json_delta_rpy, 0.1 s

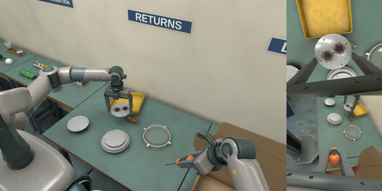R 421 -349 272, 15 55 -82, 97 -26 0, 32. L 648 152 100, -1 0 -100, 33 -94 0, 126. Base. Camera -49 -470 968, 65 42 -63, 54 -84 -1

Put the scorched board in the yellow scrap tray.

{"right": {"grip": 0.00}, "left": {"position": {"x": 1.6, "y": 1.0, "z": 0.3}, "grip": 0.94}}
